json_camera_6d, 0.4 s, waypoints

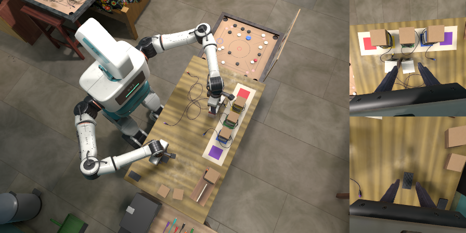R -73 234 1370, 7 32 94, -48 84 -25, 57. L 236 -60 1349, 16 36 92, -39 88 -27, 71. Base. Camera 1416, -7 -32 -95
{"right": {"position": [-0.073, 0.234, 1.370], "rotation": [0.876, 0.431, -0.215, -0.477, 0.842, -0.252], "gripper": 0.057}, "left": {"position": [0.236, -0.060, 1.349], "rotation": [0.907, 0.313, -0.280, -0.389, 0.880, -0.274], "gripper": 0.071}, "base": [0.000, 0.000, 0.000]}

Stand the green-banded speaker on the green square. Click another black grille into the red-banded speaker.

{"right": {"position": [-0.073, 0.234, 1.370], "rotation": [0.876, 0.432, -0.215, -0.477, 0.842, -0.252], "gripper": 0.057}, "left": {"position": [0.231, -0.062, 1.354], "rotation": [0.926, 0.331, -0.183, -0.371, 0.887, -0.274], "gripper": 0.071}, "base": [0.000, 0.000, 0.000]}
